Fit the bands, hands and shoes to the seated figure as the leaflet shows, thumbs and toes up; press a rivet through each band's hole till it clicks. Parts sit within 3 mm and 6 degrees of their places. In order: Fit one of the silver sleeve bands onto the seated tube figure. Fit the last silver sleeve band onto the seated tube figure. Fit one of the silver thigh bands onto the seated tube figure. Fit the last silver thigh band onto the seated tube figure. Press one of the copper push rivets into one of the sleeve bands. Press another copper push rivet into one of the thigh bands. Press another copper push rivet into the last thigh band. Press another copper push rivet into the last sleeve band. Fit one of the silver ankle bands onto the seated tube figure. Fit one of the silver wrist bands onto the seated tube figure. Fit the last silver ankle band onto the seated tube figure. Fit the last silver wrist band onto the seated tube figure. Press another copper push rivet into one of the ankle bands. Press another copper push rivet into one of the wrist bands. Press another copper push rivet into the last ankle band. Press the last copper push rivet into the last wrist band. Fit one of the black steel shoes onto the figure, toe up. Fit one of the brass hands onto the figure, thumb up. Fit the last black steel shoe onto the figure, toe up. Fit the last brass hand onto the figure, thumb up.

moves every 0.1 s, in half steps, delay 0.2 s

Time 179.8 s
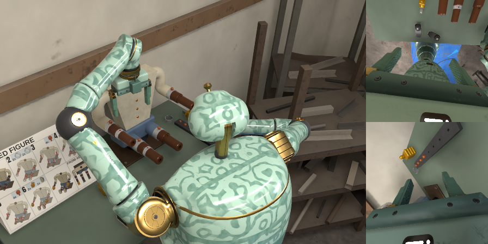C537 R533782602474569567511571431066e618739550 L461691516500600500582500557110e430658453

R555522539460542522500
R554522538462544523500
R550524536463544526500
R548524535465542526500
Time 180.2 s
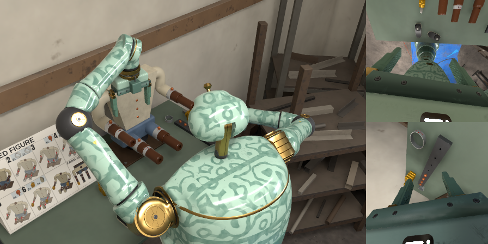C537 R545786611479584551477546414066e621734550 L461691516500600500582500557110e430658453

R549526534466542525500
R542530533469538522500
R532534531475530518500e485506509
R516538524486518512500
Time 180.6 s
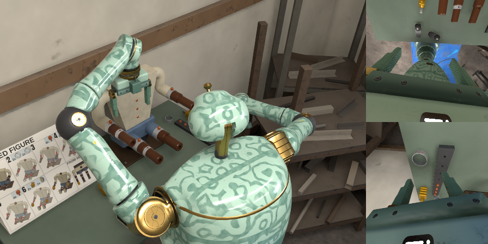C537 R555791619475591534444515419066e621734550 L461691516500600500582500557110e430658453

R504536517493508506500
R500526506
hold
hold
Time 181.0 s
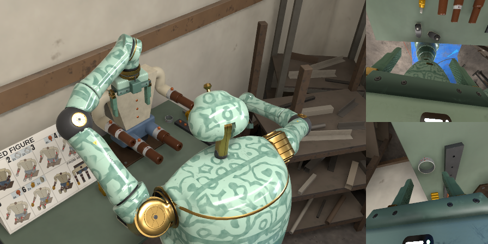C537 R559799624471592525431498427066e617736552 L461691516500600499582500557110e430658453

hold
R495520502
R489540506503502499500
R488548508
